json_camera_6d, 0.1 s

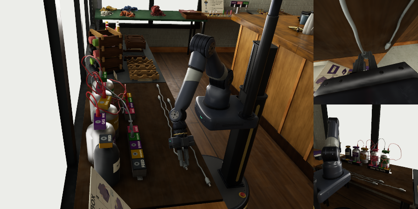R 126 268 1207, 12 98 -17, 93 -5 37, 16. Base. Camera 891, 6 -87 -49
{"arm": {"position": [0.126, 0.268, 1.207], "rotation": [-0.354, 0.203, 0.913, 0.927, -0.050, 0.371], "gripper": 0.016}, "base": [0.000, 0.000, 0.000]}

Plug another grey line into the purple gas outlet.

{"arm": {"position": [0.103, 0.243, 1.213], "rotation": [-0.491, 0.116, 0.863, 0.864, -0.065, 0.500], "gripper": 0.000}, "base": [0.000, 0.000, 0.000]}
